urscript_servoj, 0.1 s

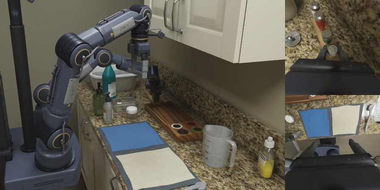R joints -21 14 8 66 -21 109 23, 413 -168 379, 0 0 -100, 0 -100 0, 110. L joints -4 61 -17 50 -50 50 76, 734 372 70, 38 55 -74, 82 -58 0, 37. Torso joints 544. Base. Camera 3 -1282 717, 34 88 -35, 94 -35 2
servoj([-0.3688, 0.2524, 0.1312, 1.1469, -0.3584, 1.8976, 0.4085]) # right
rq_move(0) # right
servoj([-0.0721, 1.0578, -0.2967, 0.8713, -0.8684, 0.8694, 1.3264]) # left
rq_move(170) # left
set_torso([0.544])
set_base([0.000, 0.000, 0.0000])

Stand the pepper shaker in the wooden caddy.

servoj([-0.3686, 0.2519, 0.1311, 1.1478, -0.3583, 1.8970, 0.4086]) # right
servoj([-0.0790, 1.0486, -0.2939, 0.8678, -0.8648, 0.8836, 1.3179]) # left
rq_move(252) # left
set_base([0.000, 0.000, 0.0005])
